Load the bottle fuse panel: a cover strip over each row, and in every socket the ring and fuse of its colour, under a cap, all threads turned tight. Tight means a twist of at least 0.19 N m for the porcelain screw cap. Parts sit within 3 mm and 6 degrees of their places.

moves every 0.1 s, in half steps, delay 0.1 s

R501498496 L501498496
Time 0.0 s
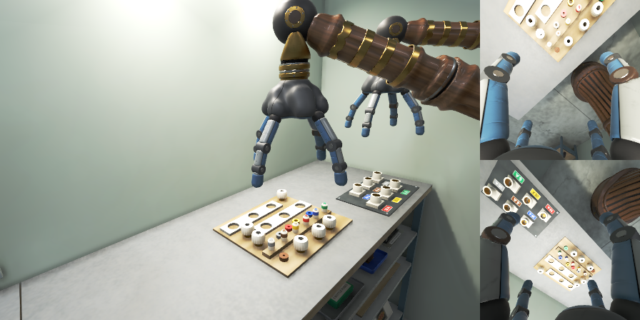C517 R613540456500600500425500434195t500390679i609500679m500609679r391500679e710486424 L527544381500600500575500566195t500610679i610500679m500390679r390500679e617518352

R499502496500498500500t500505500i495500500m500495500r505500500 L496498491
R495508493502496500500 L487498483e498486500
R490520488502492500500t500504500i496500500m500496500r504500500 L472500466e498464498
R483534482500486500500t500503500i496500500m500496500r504500500 L459498447e493444497
R477548479500480500500t500503500i496500500m500496500r504500500 L446498431e485422493
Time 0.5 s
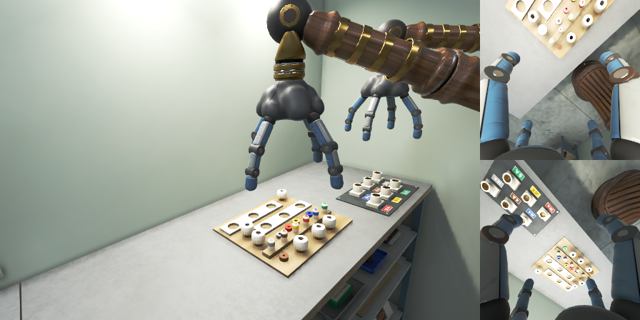C517 R611545454500600500430500429187t500396679i603500679m500603679r397500679e710489425 L522544374500600500575500566195t500610679i610500679m500390679r390500679e616510351

R476554477500478500500t500503500i496500500m500496500r504500500 L436498420e480404488
R474558475500476500500t500503500i496500500m500496500r504500500 L432498418e465418491
R474558477500476500500t500503500i496500500m500496500r504500500 L431498415e449458502
R476558477500476500500t500503500i496500500m500496500r504500500 L431498415e439484509
R474560477500478500500t500503500i497500500m500497500r503500500 L431498415e435490510
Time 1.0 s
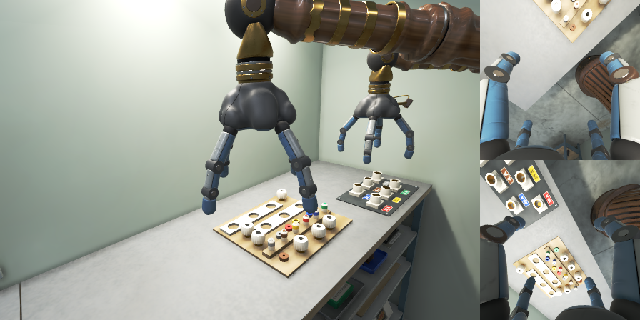C517 R604561449500600500448500415175t500402679i596500679m500596679r404500679e706498429 L503544353501600500575499566195t500610679i610500679m500390679r390500679e605492350

R474558475500478500500t500503500i497500500m500497500r503500500 L433498416e431488507
R476558475502476500500t500503500i497500500m500497500r503500500 L431500415e427492506
R474558475502476502500t500503500i496500500m500496500r504500500 L433500416e422492503
R474558477500476500500t500503500 L433498416e421488499
R476558477500476500500t500503500i496500500m500496500r504500500 L433498416e417490496
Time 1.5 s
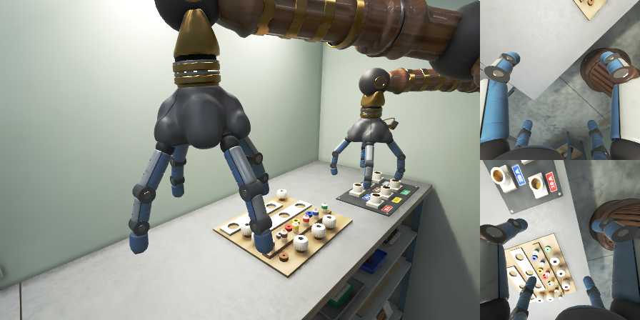C517 R597578443501600500468500405165t500407679i592500679m500592679r408500679e700508433 L484544330501600500575500566195t500610679i610500679m500390679r390500679e584488351

R476558475500478500500t500503500i496500500m500496500r504500500 L431500415e411508499
R476558475500478502500t500503500 L432500418e409514497
R474556477502478502500t500503500i496500500m500496500r504500500 L436500420e414506490
R479548480502480500500t500503500i496500500m500496500r504500500 L444498430e426496484
R485538483500484500500t500503500i496500500m500496500r504500500 L454498442e440496484
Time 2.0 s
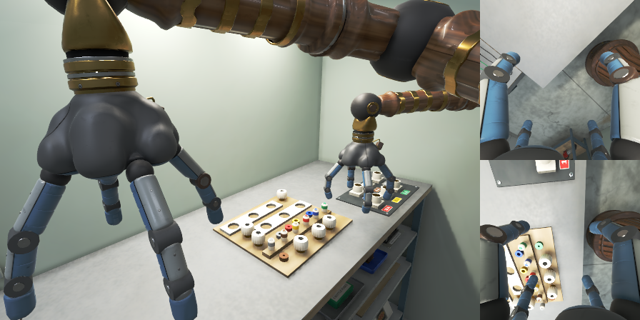C517 R590594438500600500489500401155t500411679i586500679m500586679r414500679e694517435 L466544309501600500575499566195t500610679i610500679m500390679r390500679e560487348

R488528488500488500500t500504500i496500500m500496500r504500500 L469498457e457500490
R493516493500494500500t500504500i496500500m500496500r504500500 L481498472e474502495
R497506495t500504500i496500500m500496500r504500500 L490500486
Rt500503500i496500500m500496500r504500500 L497500493
Rt500503500i496500500m500496500r504500500
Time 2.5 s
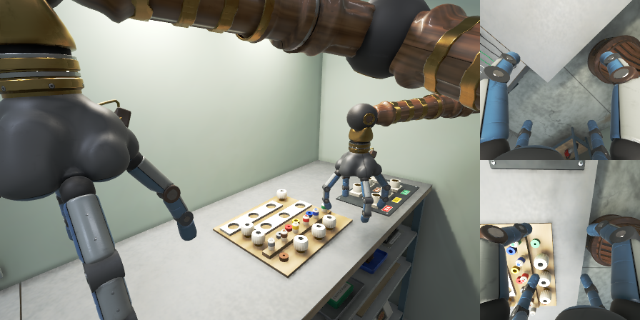C517 R588599436500600500495500400144t500417679i580500679m500581679r419500679e692520435 L461544303500600500575500566195t500610679i610500679m500390679r390500679e554486347

R500498498500498500500t500503500i496500500m500496500r504500500
Rt500504500i496500500m500496500r504500500
Rt500504500i495500500m500495500r505500500
Rt500504500i495500500m500495500r505500500
R501496496t500503500i495500500m500495500r505500500
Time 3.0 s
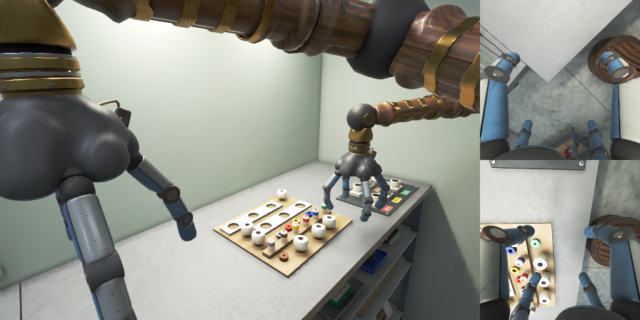C517 R588599436500600500496500400132t500423679i574500679m500574679r426500679e692520435 L461544303500600500575500566195t500610679i610500679m500390679r390500679e554486347

R501496494t500503500i495500500m500495500r505500500 L499498494
Rt500505500i495500500m500495500r505500500
Ri495500500m500495500r505500500
R498496498t500504500i495500500m500495500r505500500
Rt500505500i495500500m500495500r505500500
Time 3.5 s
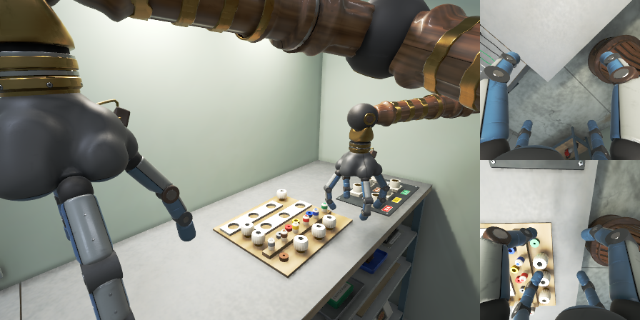C517 R588599436500600500496500400119t500429679i567500679m500567679r433500679e692520435 L461544303500600500575500566195t500610679i610500679m500390679r390500679e554486347

Rt500505500i495500500m500495500r505500500
Rt500505500i495500500m500495500r505500500
Rt500505500i495500500m500495500r505500500 B503500500
Rt500505500i495500500m500495500r505500500 B509500500
Rt500505500i494500500m500494500r506500500 B517500500
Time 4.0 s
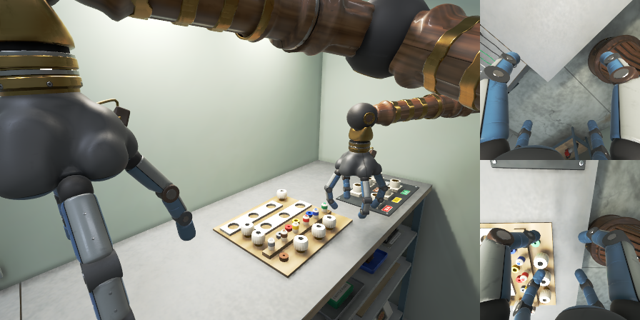C517 R587598437500600500496500400104t500437679i560500679m500560679r440500679e691520437 L460543304500600500575500566195t500610679i610500679m500390679r390500679e553486348

Rt500505500i494500500m500494500r506500500 B524500500
Rt500506500i494500500m500494500r506500500 B530500500
Rt500506500i494500500m500494500r506500500 B535500500
Rt500506500i494500500m500494500r506500500 B539501499
Rt500506500i494500500m500494500r506500500 B542501499
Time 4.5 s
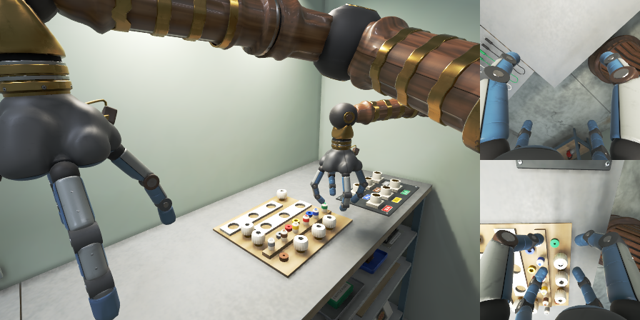C517 R575599450500600500496500400086t500445679i551500679m500551679r449500679e679520449 L448544317500600500575500566195t500610679i610500679m500390679r390500679e541486361

R501498496t500506500i494500500m500494500r506500500 L501500496 B543500500
Rt500506500i494500500m500494500r506500500 B543500500
Rt500506500i494500500m500494500r506500500 B541500500
Rt500506500i494500500m500494500r506500500 B538500499
Rt500506500i494500500m500494500r506500500 B534500500
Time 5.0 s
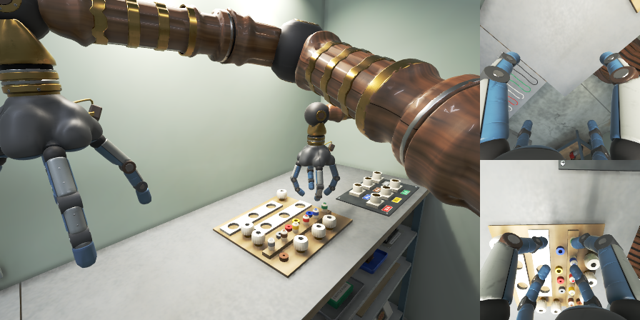C517 R560599467500600500496500400067t500455679i542500679m500542679r458500679e664520466 L433544335500600499575500566195t500610679i610500679m500390679r390500679e526486378

Rt500506500i494500500m500494500r506500500 B529501500
Rt500506500i494500500m500494500r506500500 B523500500
Rt500506500i494500500m500494500r506500500 B516500499
Rt500506500i494500500m500494500r506500500 B508500500
Rt500506500i494500500m500494500r506500500
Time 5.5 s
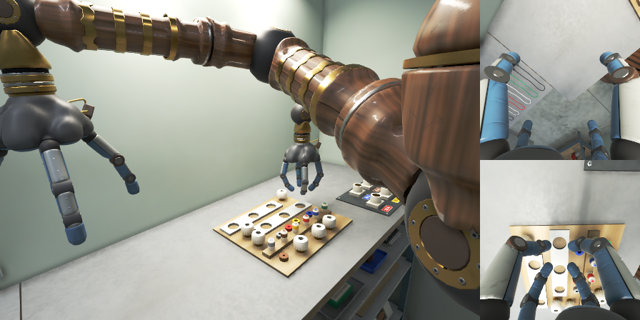C517 R553599476501600500496500400049t500465679i534500679m500534679r466500679e657520475 L425544343500600499575500566195t500610679i610500679m500390679r390500679e519486386

Rt500506500i494500500m500494500r506500500
Rt500506500i494500500m500494500r506500500
Rt500506499i494500499m500494499r506500499
Rt500506499i494500499m500494499r506500499
Rt500505500i494500500m500494500r506500500
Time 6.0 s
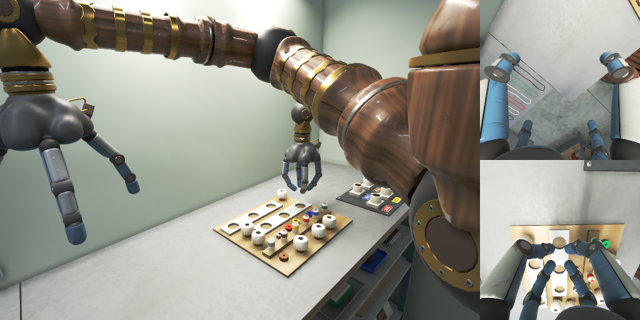C517 R553599475500600500496500400031t500474679i525500679m500525679r475500679e657520475 L425544343500600500575500566195t500610679i610500679m500390679r390500679e519486386

Rt500504500i495500500m500495500r505500500
Rt500504500i495500500m500495500r505500500
Rt500505500i494500500m500494500r506500500
Ri494500500m500494500r506500500
Rt500505500i494500499m500494499r506500499
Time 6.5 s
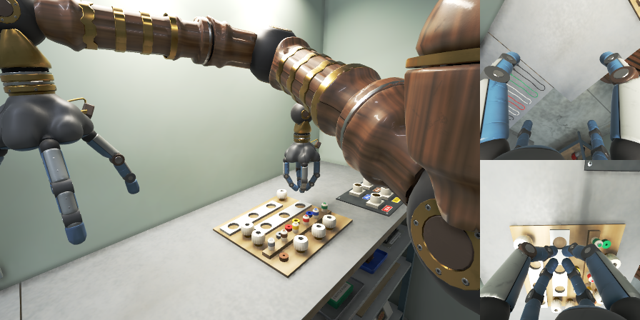C517 R553599475500600500496500400016t500481679i517500679m500517679r483500679e657520475 L425544343500600500575500566195t500610679i610500679m500390679r390500679e519486386

R500496498t500505500i494500499m500494499r506500499 L500498498
R500484498t500505500i494500500m500494500r506500500e494490501 L501486496e498490502
R501468496t500505500i495500500m500495500r505500500e494472501 L501468496e496472501
R499454496t500505500i494500500m500494500r506500500e494458501 L499454496e496460499
R501446496t500506500i494500499m500494499r506500499e494458501 L499450496e496460499
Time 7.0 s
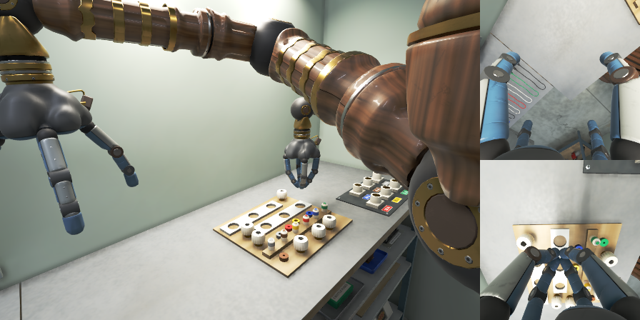C517 R553593475500600500496500400005t500487680i512500681m500512681r488500681e657514475 L425538343500600500575500566195t500610679i610500679m500390679r390500679e519480386

R500446498t500507499m500494498e494458501 L501450496e496460499
R498452498t500506497i491500496m500491496r509500496e494460501 L501454496e498460500
R498462498t500507496i490500495m500489495r510500495e494464501 L500462498e498466502
R500474498m500490495e494470501 L498474498e497470504
R501488496i490500495m500489495r510500495
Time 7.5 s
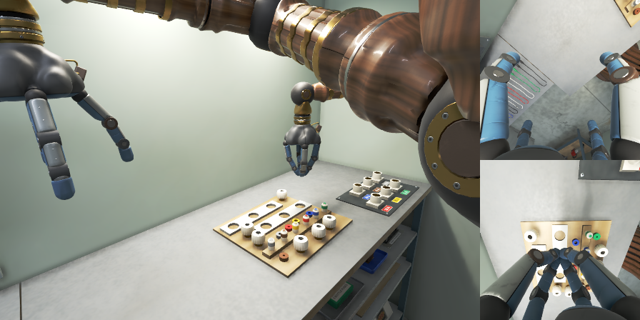C517 R553581475500600500496500400003t500489681i511500681m500511682r489500681e657502475 L425526343500600500575500566195t500610679i610500679m500390679r390500679e519469386

hold
Ri491499495m499490495r509499495 L501500496
hold
hold
R498506498t500506496m500491494
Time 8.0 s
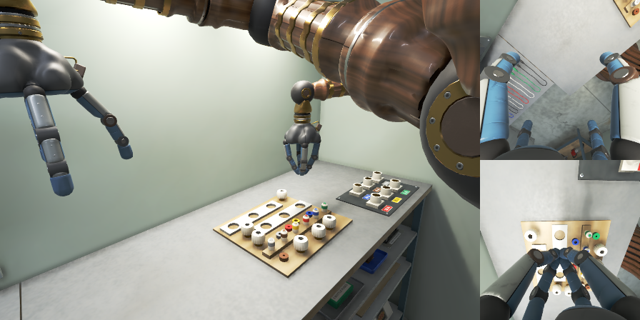C517 R553581475500600500496500400002t500488681i511500681m500511682r489500681e657502475 L425526343500600500575500566195t500610679i610500679m500390679r390500679e519468386

R496518497
R497534495
R499546496i492500495m500492495r508499495
R500552498
R501554496e492528500
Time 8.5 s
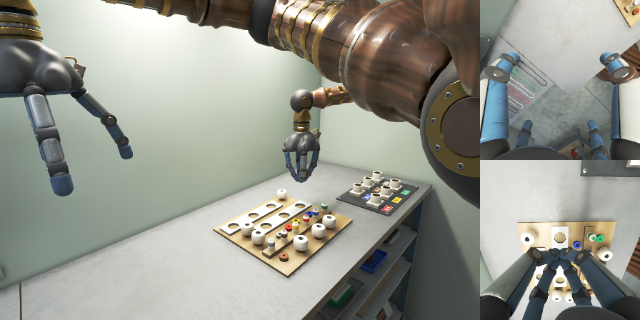C517 R553592475501600500496500400003t500488680i511500681m500511680r489499681e656509475 L425526343500600500575500566195t500610679i610500679m500390679r390500679e519468386

R501550496t500506497
R499542496
R498528498i492500496
R500516498t500505497m500492496r507500496
R500506498i493499496
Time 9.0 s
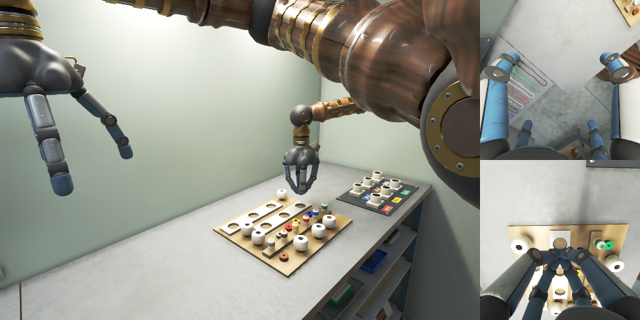C517 R553602475501600500496500400003t500488680i511500681m500511680r489499680e655514475 L425526343500600500575500566195t500610679i610500679m500390679r390500679e519468386

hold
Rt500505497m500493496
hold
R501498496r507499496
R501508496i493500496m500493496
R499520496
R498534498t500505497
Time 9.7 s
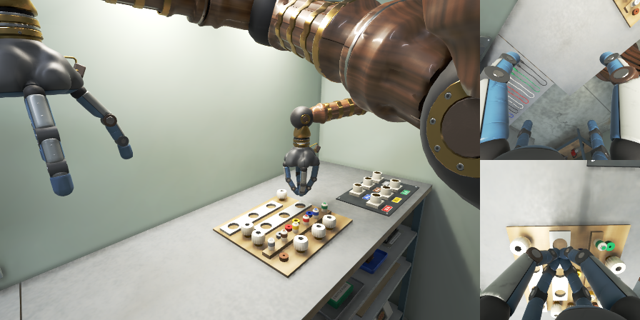C517 R553604475500600500496500400003t500488680i511499680m500511680r489499680e655516475 L425526343500600500575500566195t500610679i610500679m500390679r390500679e519468386

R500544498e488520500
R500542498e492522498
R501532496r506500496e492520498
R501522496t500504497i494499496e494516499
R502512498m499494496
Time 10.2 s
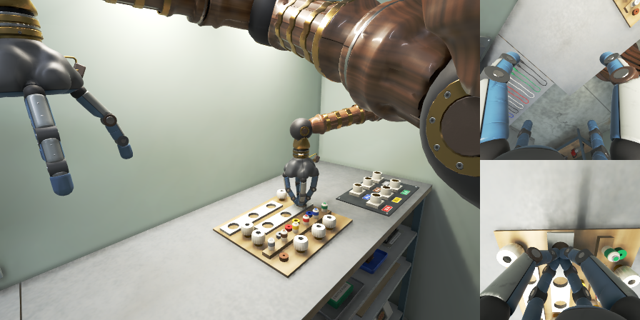C517 R552614475500600500496500400003t500488679i511499680m500510680r489499680e654521474 L425526343500600500575500566195t500610679i610500679m500390679r390500679e519468386

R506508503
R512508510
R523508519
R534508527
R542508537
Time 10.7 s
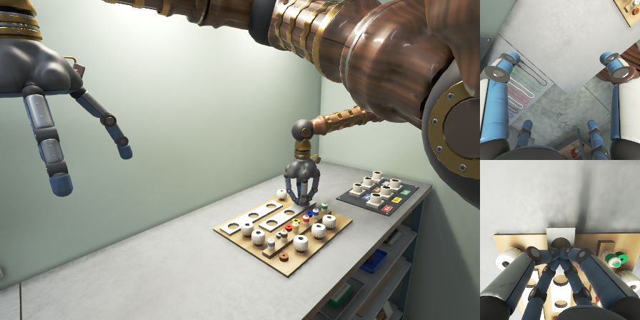C517 R555615478500600500496500400003t500487679i511499679m500511679r489500679e658521473 L425526343500600500575500566195t500610679i610500679m500390679r390500679e519468386

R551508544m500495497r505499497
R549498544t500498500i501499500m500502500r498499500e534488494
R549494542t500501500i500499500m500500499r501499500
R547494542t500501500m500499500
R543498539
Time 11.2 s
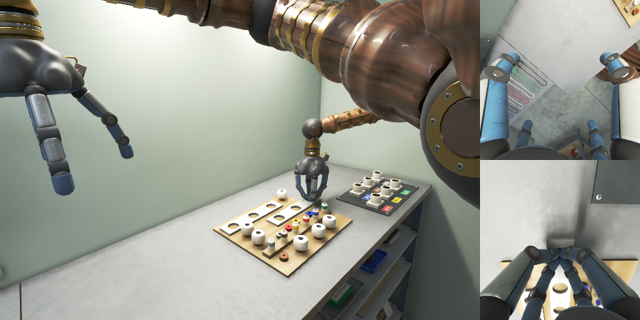C517 R569616490500600500496500400006t500486679i512499680m500512679r488499680e669519471 L426526343500600500575500566195t500610679i610500679m500390679r390500679e519468386

R537498531t500502499i498499499
R530498524t500503499i497500499m500497499r503500499
R521498516t500504499i500500499m500496499
R511498508t500504499r504500499
R504498503t500505499m500496499
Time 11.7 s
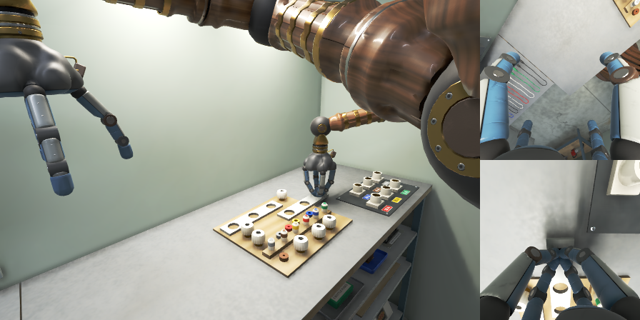C517 R577616498500600500496500400005t500487680i512499680m500512680r488499680e674520469 L425526343500600500575500566195t500610679i610500679m500390679r390500679e519468386

Rt500503498i496500498m500495497r505500497
Rt500509494i487500492m500486491r515500491
R501498496t500515490i478500487m500478485r523500485
R501496496t500517490i476500485m500476484r525500483
R500490498
R499484496t500514491i479500487m500478486r523501485e495486503
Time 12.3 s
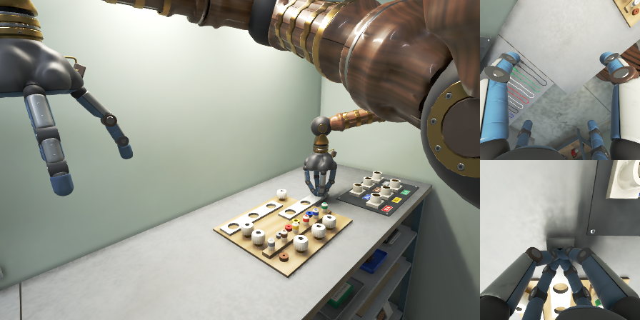C517 R577616498500600500496500400000t500490679i510500678m500509679r490499679e675519469 L425526343500600500575500566195t500610679i610500679m500390679r390500679e519468386

R495478493t500500496i495499494m501494493r507501493
R490474488t500473502i527499502m501525500r471501503
R483480482t500455503i542499503m501542501r454501503
R478488477t500460501i543500502m501545502r457501501
R481494480t500478498m500530501r473500498
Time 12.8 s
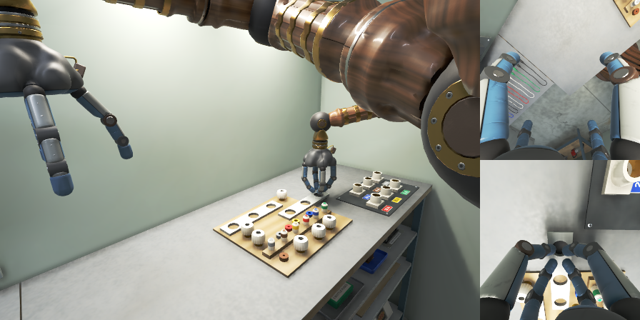C517 R575611495500600500496500400061t500456681i538499680m501536679r460500682e673516470 L425526343500600500575500566195t500610679i610500679m500390679r390500679e519468386

R489498486i513501499
R494498491m499504500
R499498496i501501500r499500500
hold
Rt500501501r501500500
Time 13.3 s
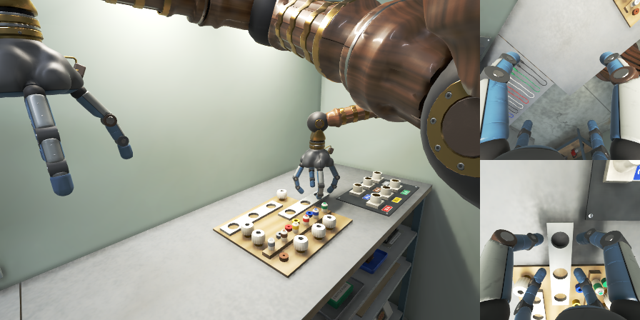C517 R572611493500600500496500400094t500443679i557500679m500557679r443500679e672516471 L425526343500600500575500566195t500610679i610500679m500390679r390500679e519468386

hold
Rt500501500
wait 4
R499508496
R497518493500498500500
R497528495
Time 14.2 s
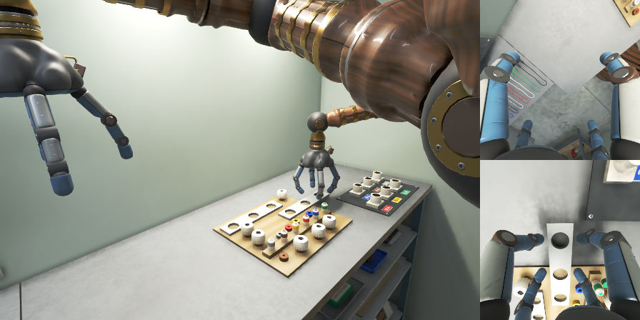C517 R572612493500600500496500400093t500444679i557500679m500557679r443500679e671518471 L425526343500600500575500566195t500610679i610500679m500390679r390500679e519468386

R498530498
R499524496
R501512496
R500504498
hold
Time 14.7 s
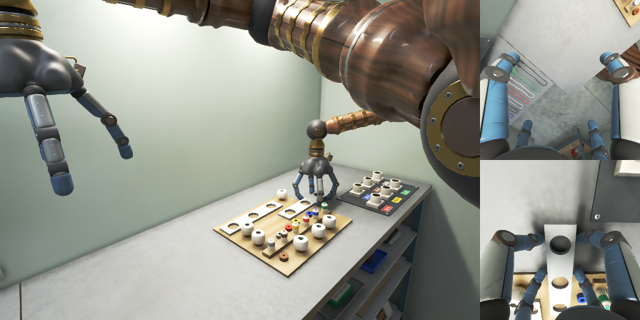C517 R572618493500600500497500400093t500444679i557500679m500557679r443500679e670521470 L425526343500600500575500566195t500610679i610500679m500390679r390500679e519468386

hold
Rt500503500i497500500m500497500r503500500
Rt500508500i491500500m500491500r509500500
Rt500512500i487500500m500487500r512500500
Rt500512500i487500500m500487500r513500500
Rt500502499i495499498m499496498r504500498
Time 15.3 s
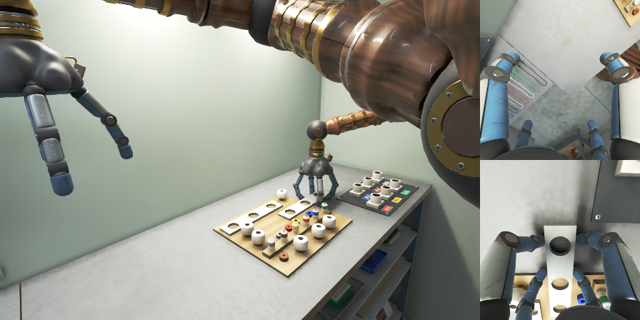C517 R572619493500600500497500400080t500451680i551501680m501550680r450500680e670522470 L425526343500600500575500566195t500610679i610500679m500390679r390500679e519468386

Rt500507496i486497494m498488495r512501495
Rt500513494i478497491m498480492r520502492
Rt500515494i477496491m498479492r522503492
Rt500514495i478495492m497480493r520505493
Ri479493493m495482494
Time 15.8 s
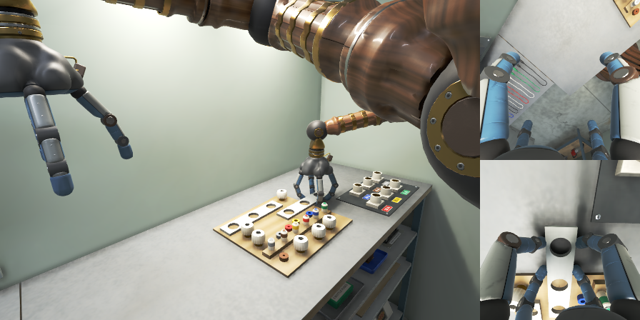C517 R572619493500600500497500400074t500453678i548503678m503547678r453497678e670522470 L425526343500600500575500566195t500610679i610500679m500390679r390500679e519468386

Ri479492493r519507493
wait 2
R502488498i479490493m494482494r519508494e495488503
R506478501e500486502
R521462508e513480498
R538450515i479489493m493482494r519509493
R560448526
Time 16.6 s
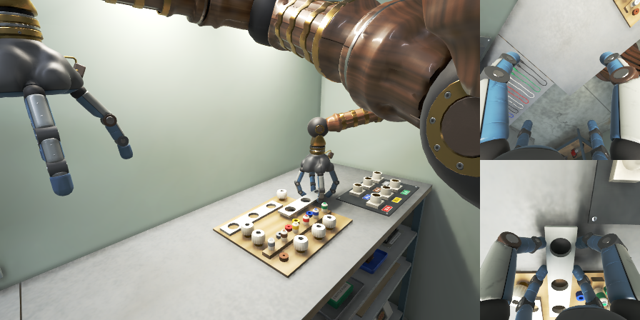C517 R575613494501600500496500400074t500453678i548503678m503547678r453498678e675516470 L425526343500600500575500566195t500610679i610500679m500390679r390500679e519468386

R577456535i479488493m492482494r519510493
R594470542500502500500e566480474
R607484549i479487493m491482494e567484470
R610492552e561494469
R608496551i479486493r519511493e557496468
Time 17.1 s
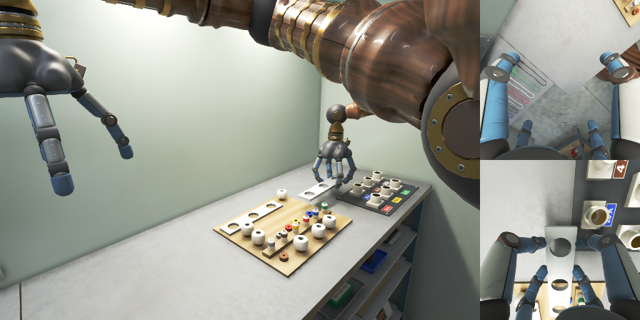C517 R600605506501600500496500400074t500453678i548502678m503547678r453498678e694511461 L426526343500600500575500566195t500610679i610500679m500390679r390500679e518468386

R609498549e551498469
R608496551500502500500e544498472
R608494551i479486492m489482494r519511493e537498475
R605496549e533500476
R597496545e524500482
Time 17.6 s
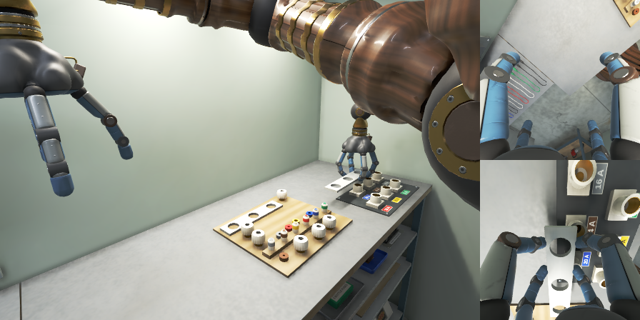C517 R630605521500600500495500400075t500453678i549502678m503547678r453498678e707510452 L425526343500600500575500566195t500610679i610500679m500390679r390500679e518469386

R585498537r519512492
R570496530
R554496525m488481493r519513493
R539496518500502498500
R526498511
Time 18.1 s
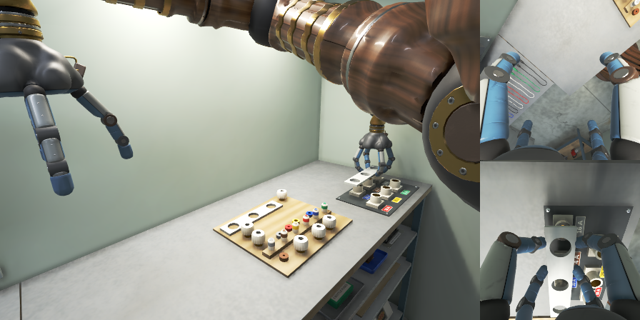C517 R650605530500600500495500400075t500453678i549502678m503547678r453499678e712511448 L425526343500600500575500566195t500610679i610500679m500390679r390500679e518469386

R513502505
R502504498m487481493e493504505
Re493502505
R499498496
R501500496t501513496m486481493
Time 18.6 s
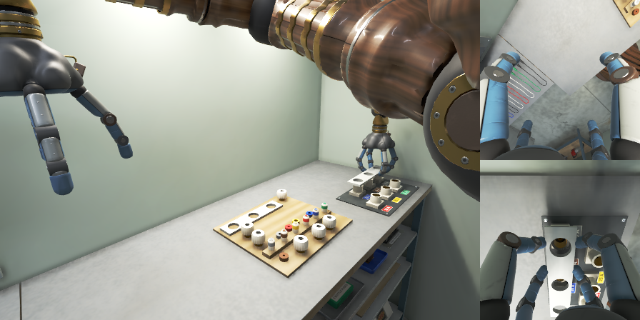C517 R653606531501600500494500400075t500453678i549502678m503547678r453499678e712511448 L425526343500600500575500566195t500610679i610500679m500390679r390500679e518468386

hold
R500496498500500502500
hold
hold
R499496496
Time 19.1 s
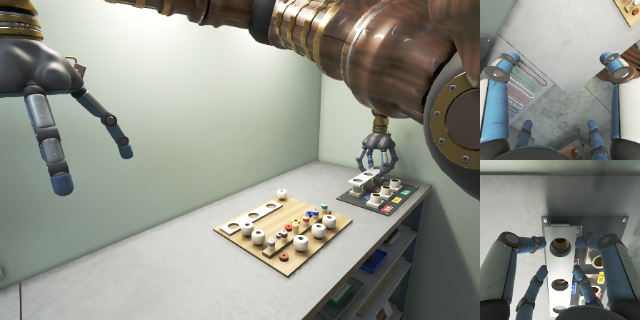C517 R653606531500600500494500400075t500453678i549502678m503547678r453498678e712511448 L425526343500600500575500566195t500610679i610500679m500390679r390500679e518468386

hold
hold
hold
R500500498
R500506500500498500500
R500512498
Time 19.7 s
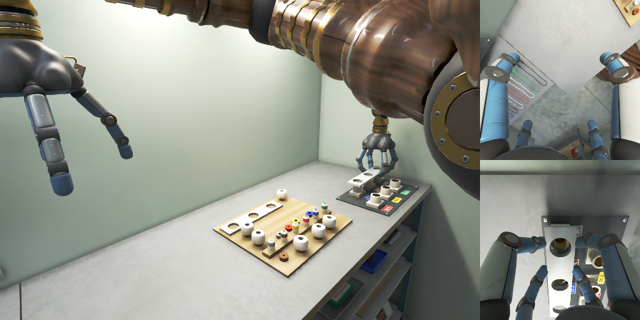C517 R653607532501600500495500400075t500453678i549502678m503547678r453498678e712512448 L425526343500600500575500566195t500610679i610500679m500390679r390500679e518468386

R500514498
R500510498
R501504496e493502507
hold
hold
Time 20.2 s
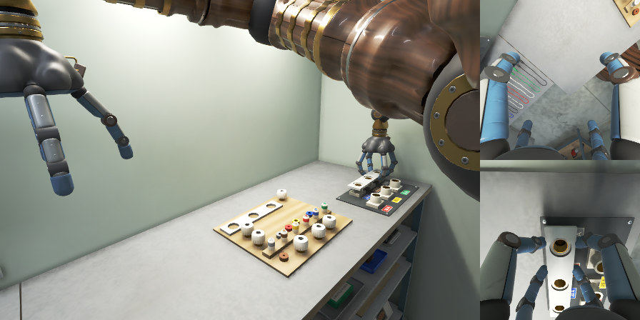C517 R653610531501600500495500400075t500453678i549502678m503547678r453498678e711513449 L425526343500600500575500566195t500610679i610500679m500390679r390500679e518468386

hold
hold
R500504498
R500512498
R498518498
R498520498
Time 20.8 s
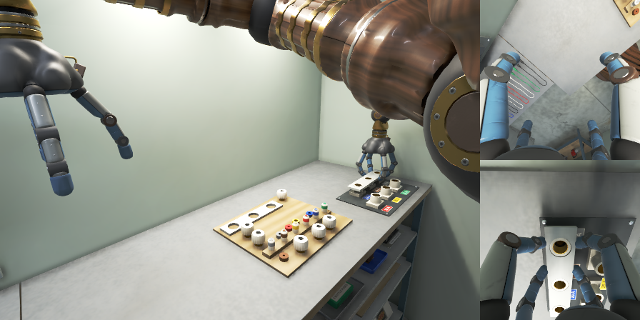C517 R653613532501600500495500400075t500453678i549502678m503547678r453498678e711515449 L425526343500600500575500566195t500610679i610500679m500390679r390500679e518468386

R501516496
R501508496t501510497i484495495m495485495r515504495
R501502496t500503499i494496499m496495499r505504499
Rt500499500i501500500m500501500r499500500
Rt500499500i501499500
